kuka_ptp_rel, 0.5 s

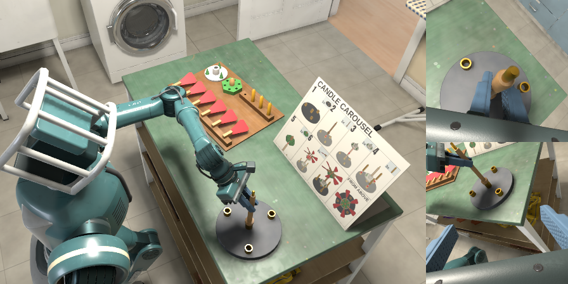R joints -29 52 66 127 -64 84 -12, 318 -363 215, 57 65 -50, 58 -75 -31, 110. L joints 85 14 -79 101 -122 73 48, 499 -94 154, 50 -41 -76, -64 -77 0, 15. Torso joints 343. Base. Camera 224 -644 1180, 17 61 -77, 96 -27 0

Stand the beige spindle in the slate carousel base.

L: PTP_REL {A1 -0.04, A2 0.00, A3 -0.05, A4 0.02, A5 -0.09, A6 -0.03, A7 0.02}
L: GRIP(27.6)
